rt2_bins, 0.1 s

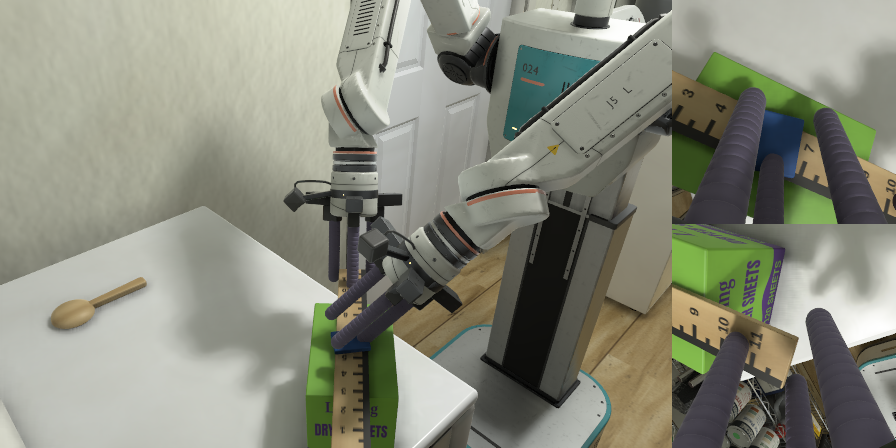R 667 -8 120, 29 29 -91, 28 -94 -21, 47. L 778 89 151, 58 -40 -71, -20 -91 35, 41. Camera 1119 430 605, -59 -61 -53, -73 69 0

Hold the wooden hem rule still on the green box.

0 128 128 128 128 128 128 168 128 128 128 128 128 128 141
